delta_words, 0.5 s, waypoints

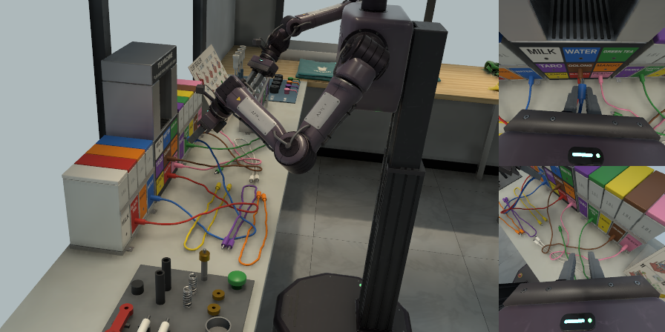R 30 606 1927, -50 74 -44, -66 0 75, 24. L -144 664 1557, -60 78 16, 26 0 96, 14. Base. Camera 1620, 2 44 90, 100 -5 0

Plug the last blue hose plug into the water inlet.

R near 1 tipaway 0 L left 24 down 16 away 5 ccw 7 close 14 B500500500
